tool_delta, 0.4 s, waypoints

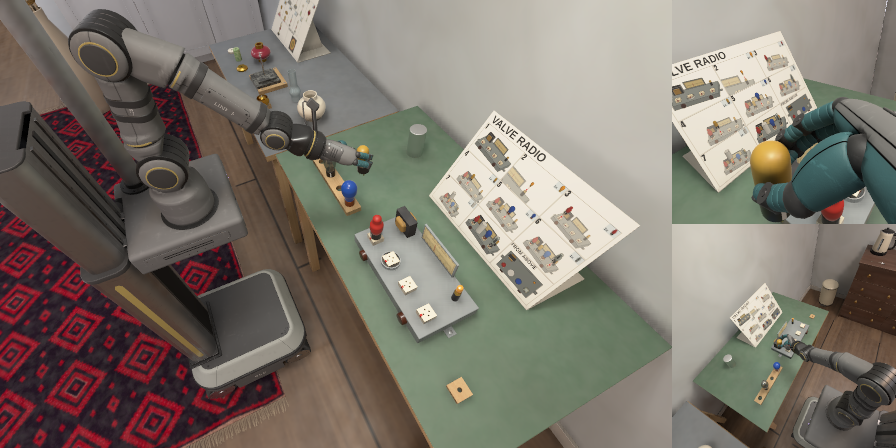R 34 570 619, 54 64 55, 72 0 -70, 24, tips 13 20 104, 20 56 105, 6 57 105. Base. Camera 835, -4 81 59, 100 5 0

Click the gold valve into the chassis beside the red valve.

R416626503518500485485t501517496i499492498m500492498
